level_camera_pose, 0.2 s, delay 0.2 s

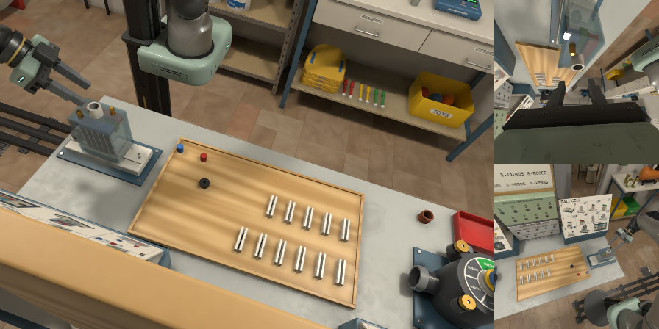R -300 521 537, 68 73 5, -8 0 100, 44. Base. Camera 757, 10 81 58, 99 -13 0
R425630384568573505492500600044 B500500500

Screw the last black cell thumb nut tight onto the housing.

R437633380552573544435500576044
